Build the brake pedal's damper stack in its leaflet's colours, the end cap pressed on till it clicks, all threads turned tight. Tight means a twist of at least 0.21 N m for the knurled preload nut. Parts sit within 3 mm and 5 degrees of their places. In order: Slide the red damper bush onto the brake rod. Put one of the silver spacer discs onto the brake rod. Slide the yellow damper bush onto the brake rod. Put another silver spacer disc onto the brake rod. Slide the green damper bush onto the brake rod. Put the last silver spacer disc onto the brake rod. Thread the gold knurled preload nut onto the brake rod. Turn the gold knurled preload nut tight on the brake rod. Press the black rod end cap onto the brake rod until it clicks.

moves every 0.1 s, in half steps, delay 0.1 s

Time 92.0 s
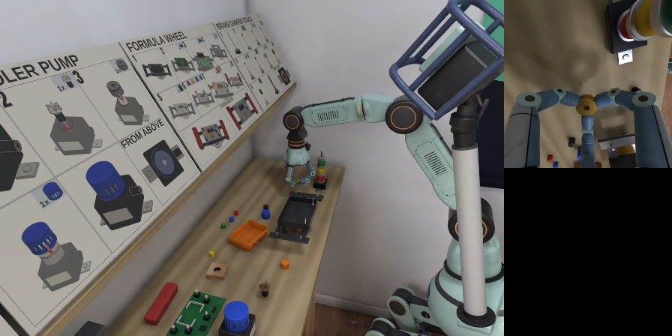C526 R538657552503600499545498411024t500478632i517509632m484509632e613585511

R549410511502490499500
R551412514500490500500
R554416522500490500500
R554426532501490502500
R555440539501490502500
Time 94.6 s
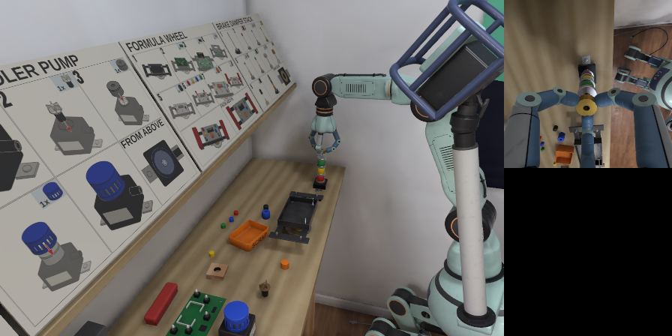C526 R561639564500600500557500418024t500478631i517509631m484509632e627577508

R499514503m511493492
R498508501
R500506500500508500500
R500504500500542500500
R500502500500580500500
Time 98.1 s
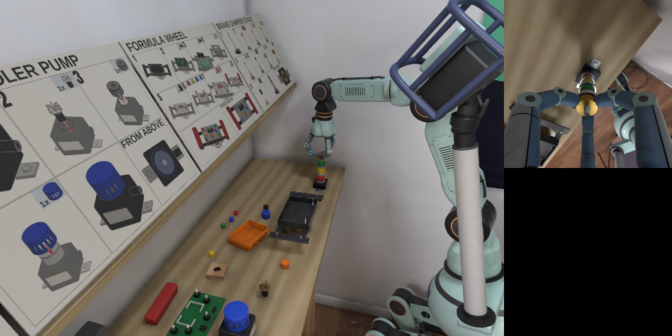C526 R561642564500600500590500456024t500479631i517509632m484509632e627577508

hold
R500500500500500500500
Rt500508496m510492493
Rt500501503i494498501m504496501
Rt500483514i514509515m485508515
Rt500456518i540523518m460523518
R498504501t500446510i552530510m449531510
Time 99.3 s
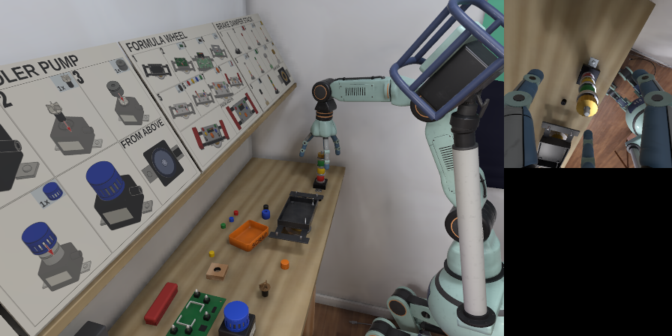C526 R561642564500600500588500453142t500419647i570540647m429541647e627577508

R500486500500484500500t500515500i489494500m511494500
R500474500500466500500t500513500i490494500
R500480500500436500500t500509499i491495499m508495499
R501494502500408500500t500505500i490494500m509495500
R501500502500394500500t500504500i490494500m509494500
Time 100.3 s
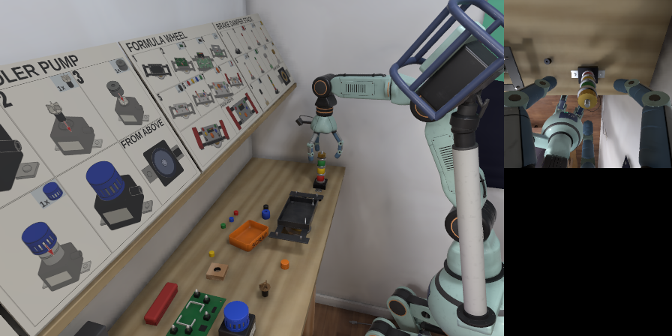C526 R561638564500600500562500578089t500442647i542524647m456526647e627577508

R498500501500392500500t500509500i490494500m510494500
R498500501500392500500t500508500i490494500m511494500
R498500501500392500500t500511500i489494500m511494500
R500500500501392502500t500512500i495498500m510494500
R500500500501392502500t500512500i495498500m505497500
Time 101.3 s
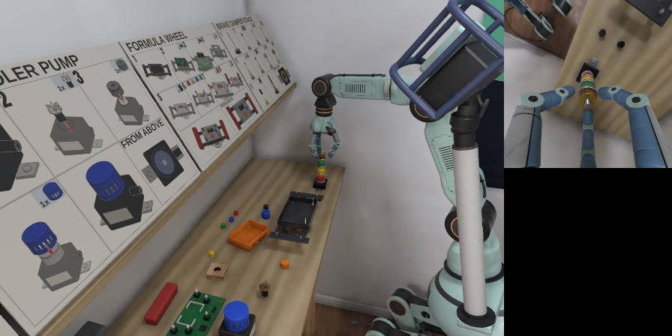C526 R560638564500600500402500519032t500471646i518511645m481511645e627577508

R499500498503392501500t500499501i502501502m499501501
R501500497501392502500t500500501i505502502m495503501
R502500499500392500500i507502502m494504502
R500500500500392500500i504502500
R500500500500392500500i501501500
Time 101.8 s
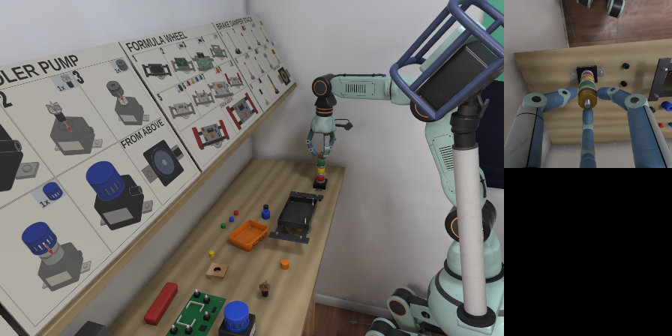C526 R560638564500600500432500426037t500473646i523513647m477513646e627577508

R502500499503392501500
R502500499503392501500
R502500499500390500500
R500500500500392500500
R500500500501400502500
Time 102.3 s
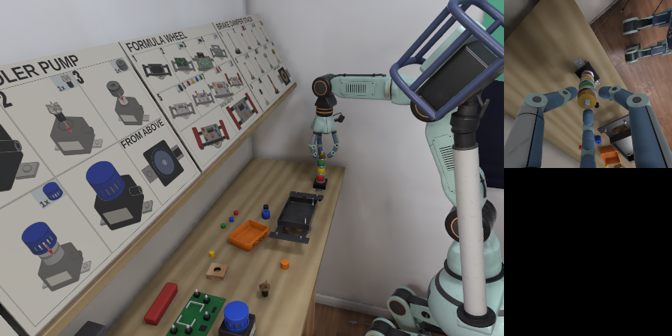C526 R561638564500600500528500404038t500473647i523514647m476514647e627577508

R500500500501438502500
R501500502500478500500
hold
R500500500
Rt500505500i496497500m505497500
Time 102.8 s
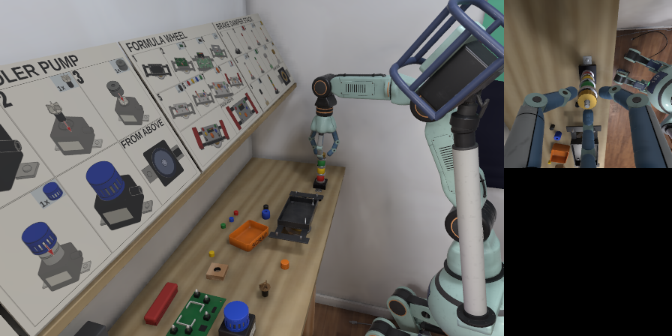C526 R561638564500600500562500421038t500473647i523514647m476514647e627577508

hold
Rt500505500i496497500m505497500
Rt500501500i499500500m502499499
Rt500505498i494497497m507496497
Rt500509496i489494495m511493494
R500500500500506500500t500505498i494496497m507496497
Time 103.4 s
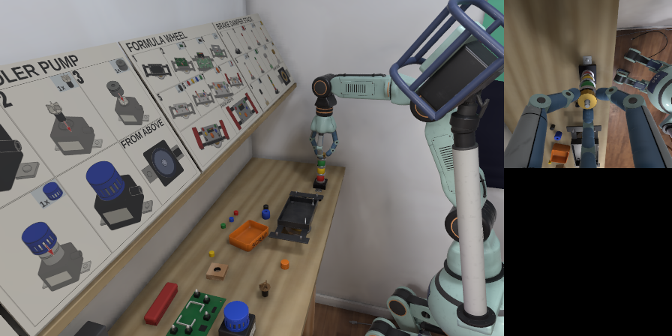C526 R561638564500600500562500421026t500479646i517510645m482511646e627577508

R500500500500542500500t500506497i494496497m508495496
R500500500500582500500t500508497i492495496m510493495
R500500500499600498500t500510496i490495495m511492494
R500498500499604498500t500511496i487493494m514490493
R500498500500604500500t500513495i486492493m515490492
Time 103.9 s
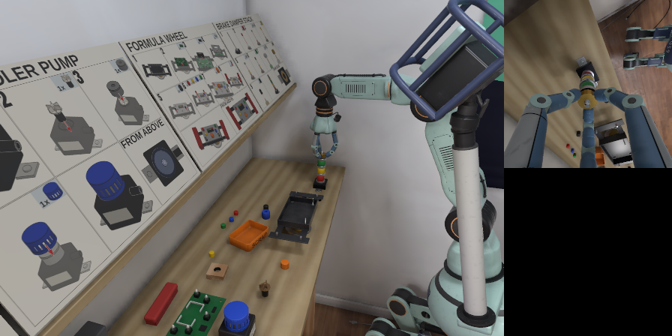C526 R560638564500600500505500400024t500480646i517510645m483511646e627577508

R500498500500604500500t500513494i485492492m516489491
R500500500499602498500t500512494i486492492m515490491
R500500500499604498500t500511495i487493493m514490492
R500498500498602501500
R500498500498604501500i488493494m513490493
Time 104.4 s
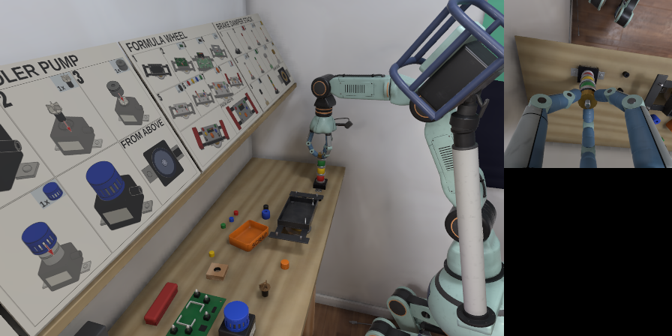C526 R560638564500600500415500448023t500480646i516510645m483510646e627577508

R500500500500606500500
R500500500500604500500t500510495
R501498502500604500500
R501500502497602499500
R500500500498604501500
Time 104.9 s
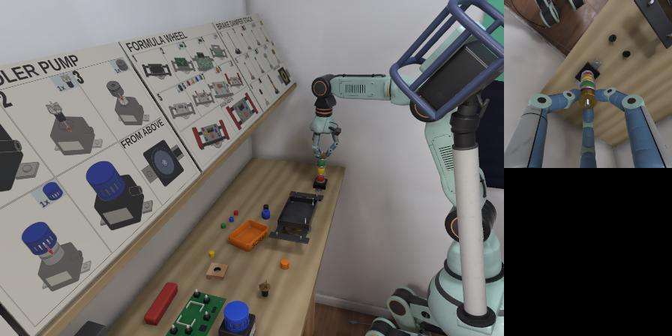C526 R560639564500600500409500542023t500480646i517509645m483510646e627577508

R500498500500604500500t500512495i487492493m514490492
R502500499500604500500
R502500499500604500500
R502498499498602501500
R500500500497604499500
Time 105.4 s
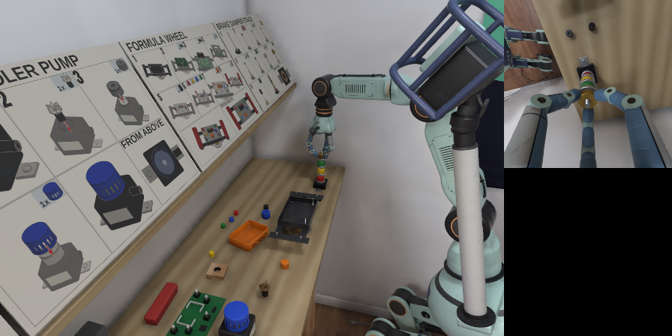C526 R560639564500600500475500597023t500480646i517509645m483510646e627577508

R500500500499604498500
R502500499500604500500
R502500499500604500500
R500500500500604500500i487493493m513490493
R500500500500604500500
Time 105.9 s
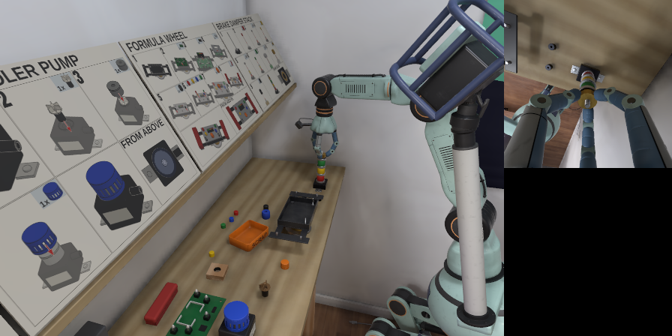C526 R561639564500600500566500575023t500479646i517509645m484510646e627577508

R502500499500604500500
R500500500500604500500
R500500500500604500500
R500500500498604501500
R500500500498596501500
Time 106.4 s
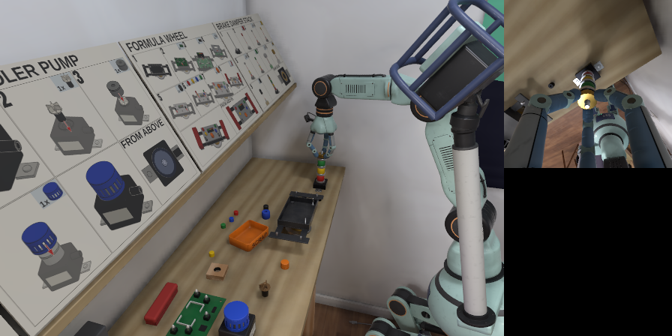C526 R561639564500600500599500486023t500479646i516509645m483510646e627577508

R500500500499560498500
hold
Rt500509496i490494495m510492494
R500500500500500500500t500507497i493496497m507493496
hold
Rt500506498i494497498m506495497
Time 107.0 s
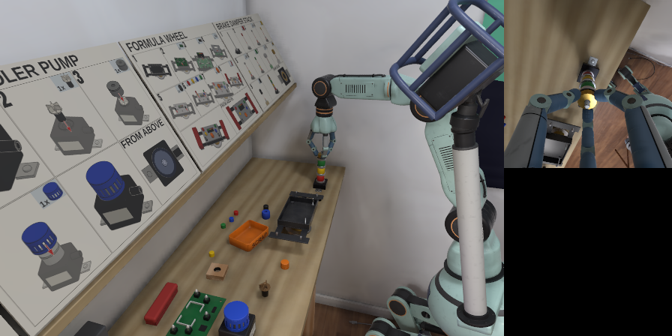C526 R561639564500600500588500452026t500478646i517510645m482510646e627577508

Rt500502499i498499499m502498499
Rt500499500i501500500m499501500
R500500500t500497500i503501500m498502500
Rt500496500i504502500m496502500
hold
Ri503502500m497502500
Rt500498500i502502501m498502500
R500500500500494500500i502502501m498501500
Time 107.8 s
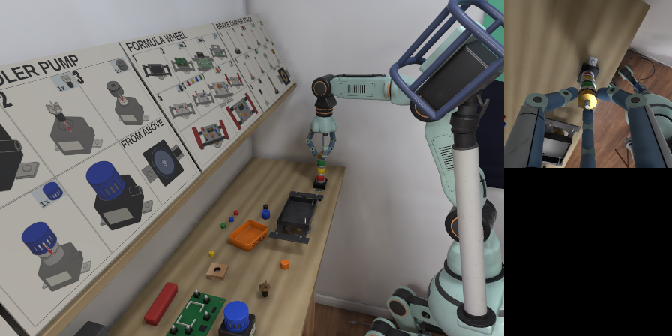C526 R561639564500600500588500452035t500474646i521512645m478513646e627577508

R500500500500456500500i502501501
R501500502501416502500
R501500502501400502500
R500500500500398500500
R500500500502396499500
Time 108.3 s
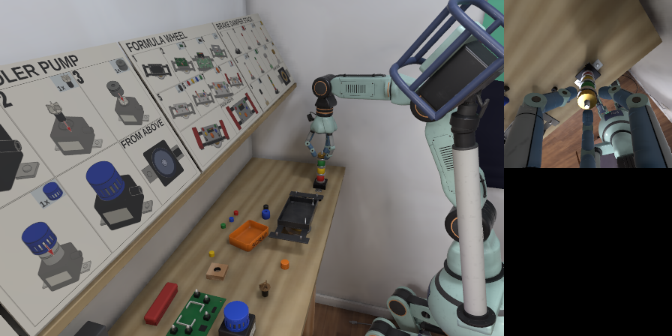C526 R561639564500600500599500511038t500473646i523513646m476513646e627577508

R500500500501396502500
R500500500501396502500
R499500503500398500500
R498500501500398500500
R498500501500398500500
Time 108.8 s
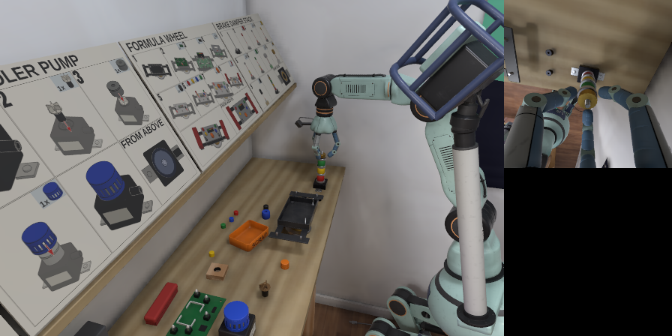C526 R561639564500600500546500589038t500473646i523513646m476513646e627577508

R500500500501396502500
R500500500501396502500
R500500500502396499500
R498500501502396499500
R497500499500396500500
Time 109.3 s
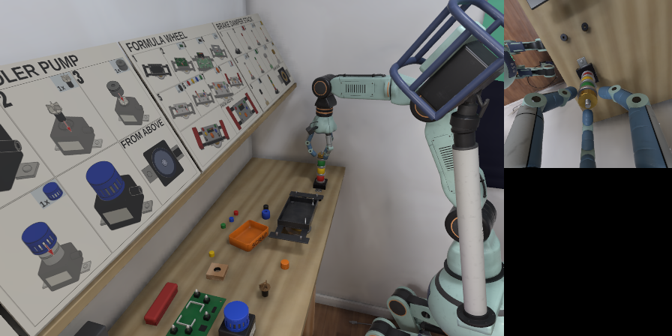C526 R560639564500600500444500583038t500473646i523513646m476513646e627577508

R499500498500396500500
R499500498500398500500
R500500500500398500500
R500500500500396500500
R500500500501396502500
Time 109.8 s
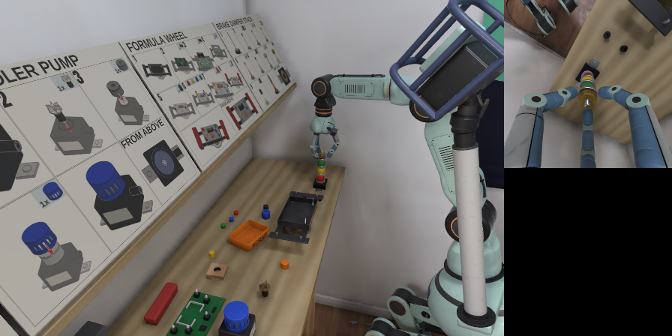C526 R560639564500600500400500509038t500473646i523513646m476513646e627577508

R499500498501398502500
R501500497502396499500
R502500499502396499500
R502500499500398500500
R500500500500396500500
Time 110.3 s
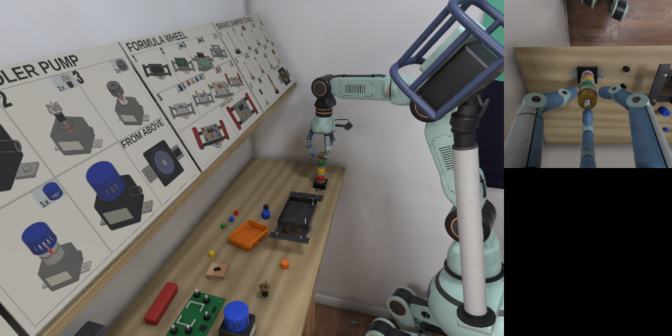C526 R560639564500600500437500423038t500473646i523513646m476513646e627577508

R500500500501396502500
R500500500501396502500
R502500499500396500500
R502500499502394499500
R501500502503402501500
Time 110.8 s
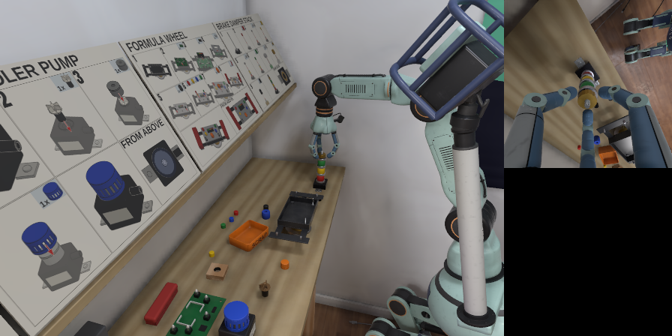C526 R561639564500600500530500405038t500473646i523513646m476513646e627577508

R500500500501442502500
R500500500500480500500
hold
hold
Rt500504500i496498500m504498500
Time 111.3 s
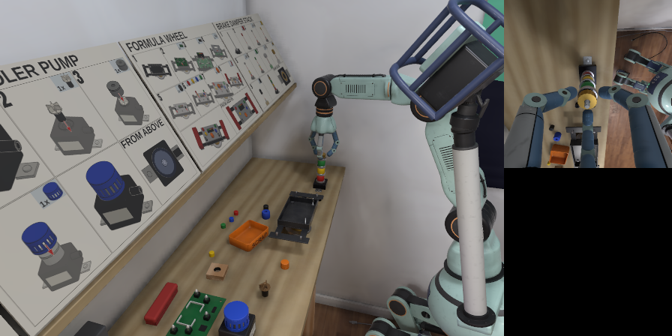C526 R561639564500600500562500422038t500473646i523513646m476513646e627577508

hold
Rt500504500i496498500
Rt500504500i496498500m504498500
Rt500499500i499500500m501500500
Rt500505498i493496497m507496497
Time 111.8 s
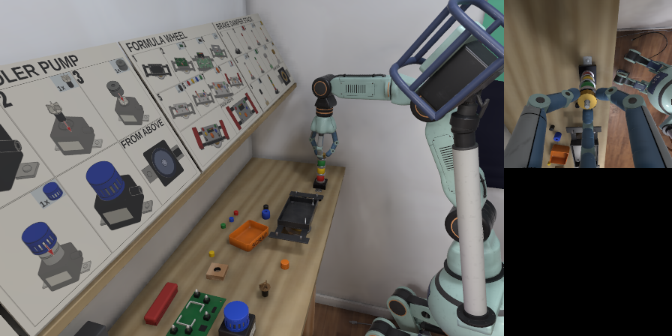C526 R561639564500600500562500421027t500477646i518511646m482510646e627577508

Rt500510496i487492493m512493494
Rt500507498i491495496m508496497
R500500500500508500500t500507497i490494495m509495496
R500500500500544500500t500509496i488493494m511494495
R500500500498582501500m511493494
R500498500498600501500t500509496i486493493m511492494
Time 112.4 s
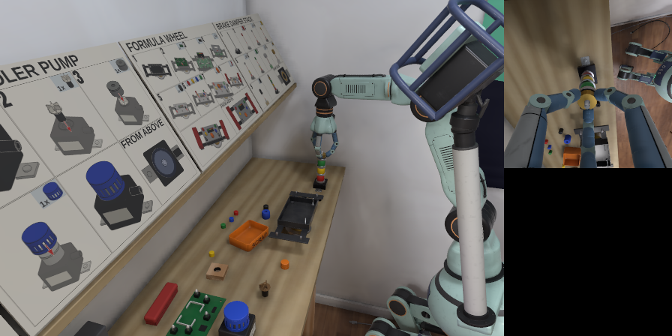C526 R561639564500600500534500406024t500479645i517509646m484510645e627577508

R500498500499604498500t500511495i484492492m513491493
R500500500499602498500t500512495i483491491m515490492
R498500501500604500500t500513494i483491490m516490491
R498498501500604500500
R498498501497604499500m515490491
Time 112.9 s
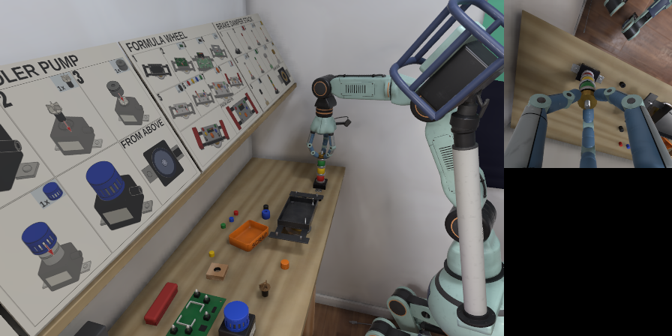C526 R560639564500600500440500420023t500480645i517509646m484510645e627577508

R500500500497602499500
R501500502500604500500
R501498502500604500500
R501498502500604500500
R501500502499606498500t500512495i482492491
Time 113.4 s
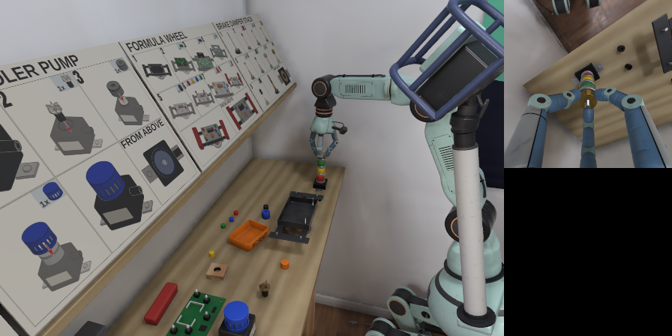C526 R560639564500600500401500514023t500480645i517509646m484510645e627577508

R501500502498604501500
R501498502498604501500
R501498502500602500500
R501500502499604498500
R503500501500604500500m513490492
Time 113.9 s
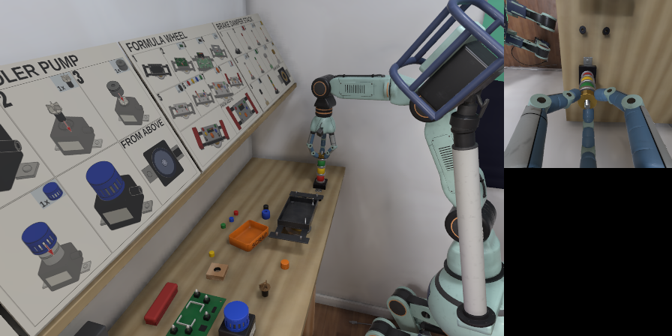C526 R560639564500600500457500590023t500480646i517509646m484510645e627577508

R503500501500604500500
R503500501500604500500t500511495i483493491m513490493
R503500501498604501500
R502500499500602500500
R502500499499602498500
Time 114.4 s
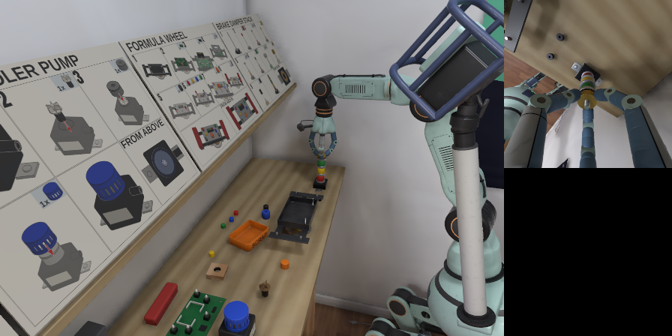C526 R560639564500600500550500586023t500480646i517510646m484510645e627577508

R502500499499604498500
R502500499500604500500
R502500499500604500500
R502500499500604500500
R501500497500604500500
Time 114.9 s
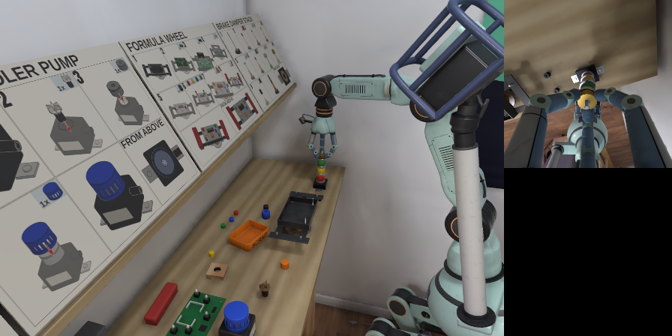C526 R561639564500600500599500515023t500479646i516510645m483509645e627577508

R501500497500604500500
R501500497498596501500
R499500498500560500500
hold
Rt500510496i486495494m511492494
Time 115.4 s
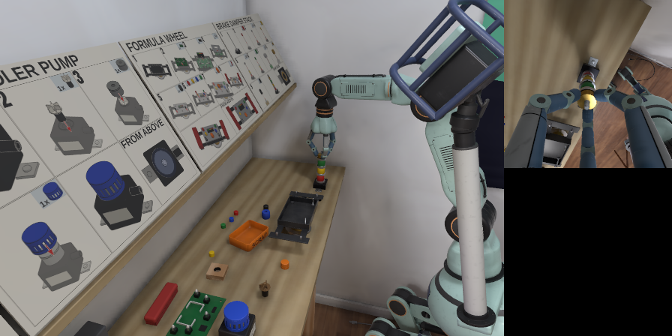C526 R561639564500600500588500452023t500479646i516510645m483509645e627577508

Rt500509496i488496494m510493495
Rt500506498i492497497m507495497
Rt500502499i497499499m502498499
Rt500499500i501500500m499500500
R500500500t500497500i502501500m497501500
Rt500496500i503502500m497502500
hold
Rt500499500i503502500m497502500
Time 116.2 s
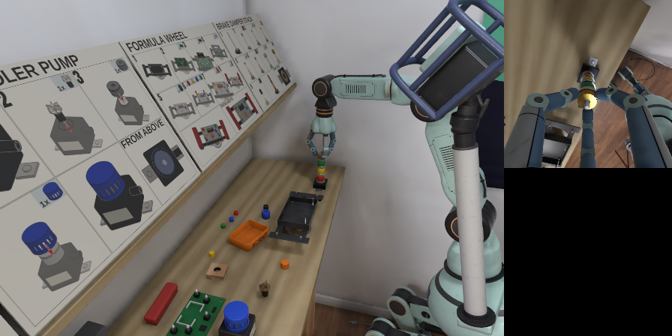C526 R561639564500600500588500452032t500474646i520512646m480512646e627577508

Rt500499500i503502500
R500500500500494500500t500499500m497502500
R500500500500458500500t500498501m498501501
R500500500500418500500
R501500502500400500500i501500501
R501500502500398500500
